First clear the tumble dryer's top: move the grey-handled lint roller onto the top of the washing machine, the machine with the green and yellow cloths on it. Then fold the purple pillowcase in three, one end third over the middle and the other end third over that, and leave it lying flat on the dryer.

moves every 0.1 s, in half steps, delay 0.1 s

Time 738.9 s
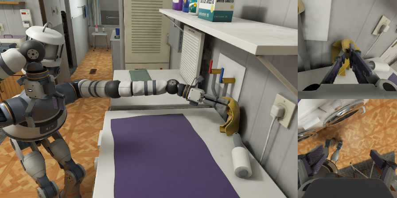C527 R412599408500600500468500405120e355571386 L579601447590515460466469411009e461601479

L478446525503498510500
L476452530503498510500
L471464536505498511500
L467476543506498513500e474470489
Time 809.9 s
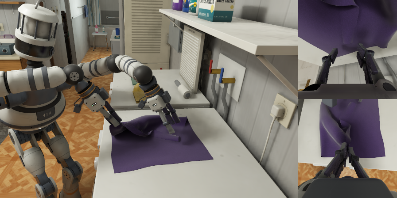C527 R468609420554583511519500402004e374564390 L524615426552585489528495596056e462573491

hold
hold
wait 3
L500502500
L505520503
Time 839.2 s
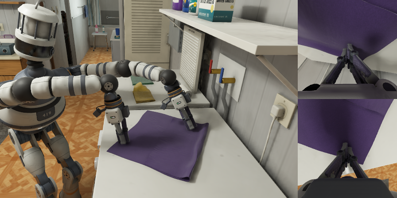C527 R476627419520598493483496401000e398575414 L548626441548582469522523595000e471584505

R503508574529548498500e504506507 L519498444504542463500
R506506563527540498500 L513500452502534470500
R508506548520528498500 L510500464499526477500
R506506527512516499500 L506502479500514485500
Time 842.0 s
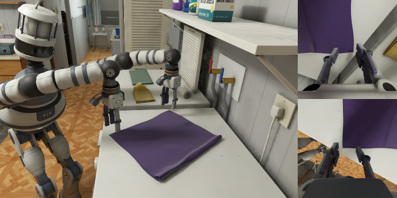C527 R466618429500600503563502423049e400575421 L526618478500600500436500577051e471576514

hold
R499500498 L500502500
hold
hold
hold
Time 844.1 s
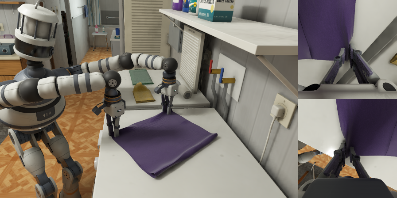C527 R466628430501600502564501423010e400578418 L525628479501600499436501577011e473579522

R501510502502500501495
R501510502502500501495
hold
hold
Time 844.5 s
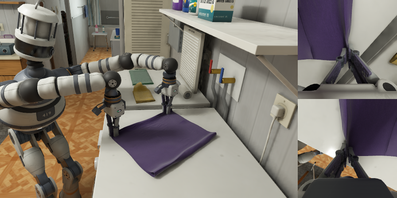C527 R466628430501600502564502423003e400578418 L524628479500600500436501577002e473579522

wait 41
R483484522501500502500 L483482522501500498500
R465460544 L465458544502500493500e490482584
R447454566498500501500 L446452564499500490500
R437466575e472456481 L435464576499500490500
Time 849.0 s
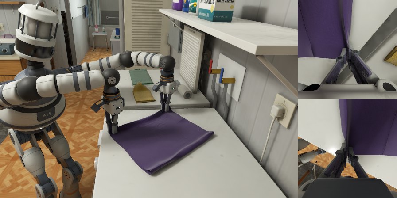C527 R464625434500600502564502423003e398574417 L522625483503600501436502577002e472577530

R433478578498500501500e475464485 L432478581502500491500
R435478578 L434478580502500493500
R447472562498500501500 L447470562501500496500
R469464536 L469464536
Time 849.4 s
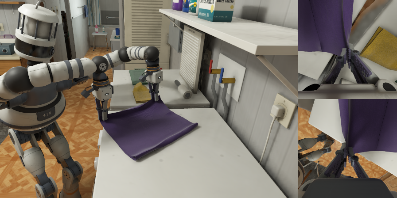C527 R451619449501600500564500423003e393566414 L508618498512599500437508577002e466578553

R507456489499500498500 L510458491502500508500
R540452453499500496500 L542454452501500512500
R558452429499500496500 L561454430501500512500
R560454428498500494500 L563456425501500510500
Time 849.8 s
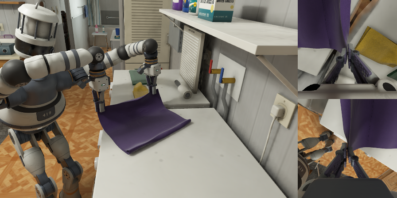C527 R451610450503600499564497423003e391562416 L508610498508600500437505577002e466574550

R558468429502500491500 L561470425501500502500
R556488429506500486500 L558490427503500491500
R554516430513498480500 L555518432506500477500e506508415
R551538433518498476500e495536433 L550538435509500468500e504518451
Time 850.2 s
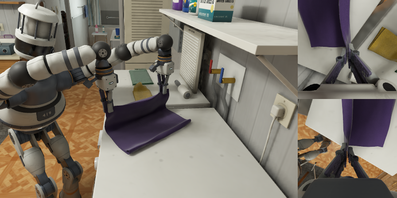C527 R462604435508600501564496423003e394564420 L520604484504600501436501577002e468568523

R548552436522500475500 L546548438510500464500
R546554438522500475500 L544550439510500464500
R541550442518500478500 L540546444507500469500
R537546449515500481500 L538546451507500473500
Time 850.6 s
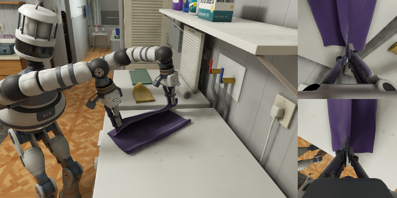C527 R472613422523596515563497423003e393572407 L530613471525596509437510577002e469572513

R535544456509500487500 L536546458503502482500
R530544462505500494500 L530544462
R520530475 L520528477
L510512491499500498500
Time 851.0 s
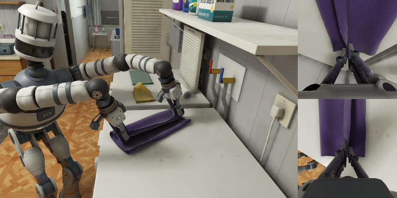C527 R479622413531592523564498423003e394580403 L536622462537592512439514578002e469577504

R501502498
hold
hold
hold
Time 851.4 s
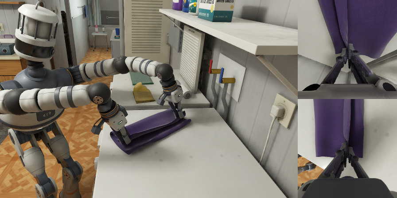C527 R480623412531592523563498423003e395582404 L537623461537592511439515578002e468578502

hold
R500500500500500500519 L500500500500500500520
hold
hold
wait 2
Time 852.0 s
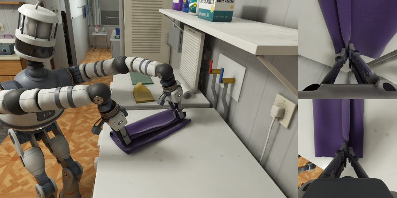C527 R480623412531592523563498423003e395582404 L537623461537592511439515578012e468578502

hold
hold
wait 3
L502500499
L502498501
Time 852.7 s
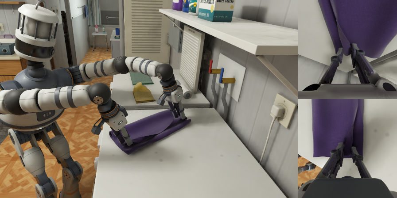C527 R480623412532592523563497423022e395582404 L538623461537592511439515578022e468578502

hold
hold
hold
R503500497498500499512 L503500495499500498512
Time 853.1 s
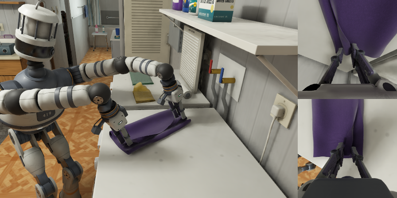C527 R480623412532592523563497423022e395582404 L538623461537592511439515578023e468578501

R505500494 L504498493498500499500
R506498492495502497500 L505496490495500497500
R506498492493502496500 L509496489493502496500
R509496489488502495500 L511496486488504495500
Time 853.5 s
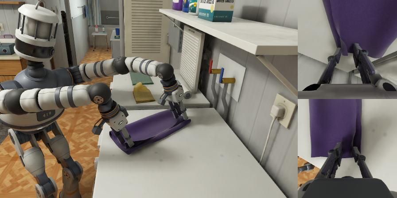C527 R481623411533592520563495422034e395582405 L539622460538592509440518578035e468579501

R512496486486502494500 L512496484486504496500
R516494483485504492500 L516494483486502494500
R516492483485504492500 L517492480485502492500
R517488480485504492500 L517490480485504492500
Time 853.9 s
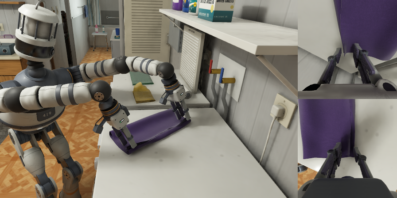C527 R483622408538592511561484422034e395580405 L541621456542591500442527577035e469578502

R518486482485504492500 L516486483486504494500
R517484480485504492500 L516484483486504494500
R514484483486502494500 L516484483486502494500
R509488489491502497500 L511490488
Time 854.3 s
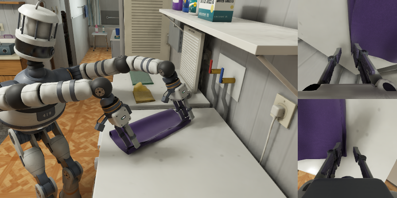C527 R487619404542591500558473423034e395578407 L545619453546588490445537575035e469578504

hold
hold
hold
hold
hold
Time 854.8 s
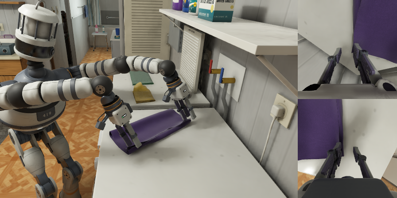C527 R487618403543590497557470423034e396578408 L546618452547587488446540574034e469578503

R494480502 L494478502
R488458503 L487456506
R477434507e481468493 L477434513e494470523
R469430509e478466488 L474432516
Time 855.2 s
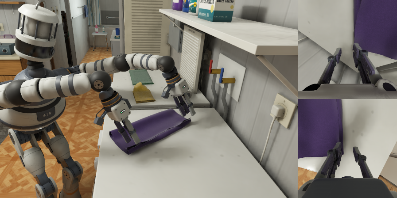C527 R486613404543590497557470423034e395575408 L544612452547587488446540574035e468576504

R479452506 L480452510
R490484503 L491484505500500500500
hold
hold
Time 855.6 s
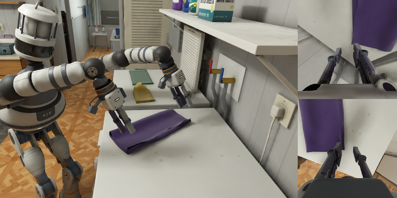C527 R482605405543590497557470423034e392571407 L541604454547587487446540574035e468572508

hold
R460490499501500504540 L461490516502502506540
R418480499501500510540 L422480532503500512540
R393472498501500512540 L396472543504500513540
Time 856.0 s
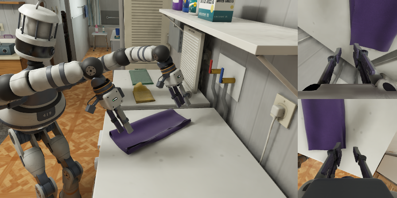C527 R478604405542591497557471423034e390569404 L536603456545588488446538575035e468571511

R392474501502500514540 L394476544503500516540
R396476500500500515540 L399480545505500517540e491482567
R402476500502498514540 L406480541505500517500
R434484501501498510522 L437484527
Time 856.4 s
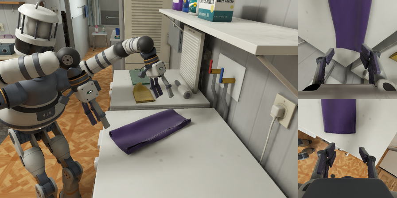C527 R456598405535594497559476423074e374561393 L516598465538592490443532575075e466565528

R473496500502500508500
hold
hold
R498500501
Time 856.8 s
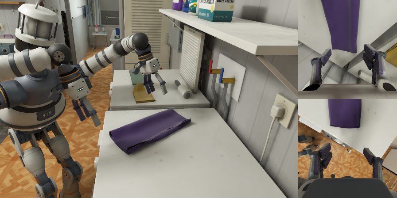C527 R451597405531595498560479423090e369559391 L510597467534593491442529576090e465563532

L498500501
hold
hold
hold
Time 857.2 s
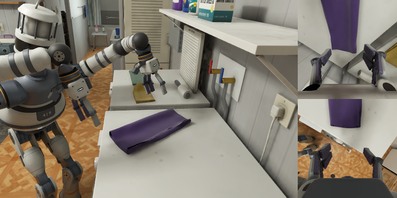C527 R451597405531595498560479423090e369559391 L510597467534594491441529576090e465563532

hold
hold
hold
hold
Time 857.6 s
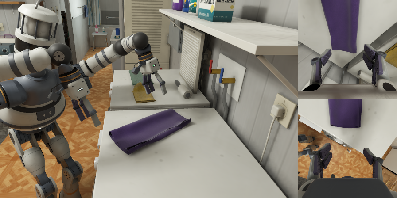C527 R450597405531595498560479423090e369559391 L510597467534594491441529576090e465563532

hold
hold
hold
hold
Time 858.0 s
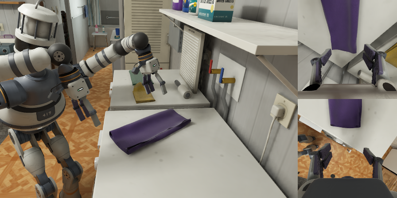C527 R450597405531595498560479423090e369559391 L510597467534594491441529576090e465563532

done
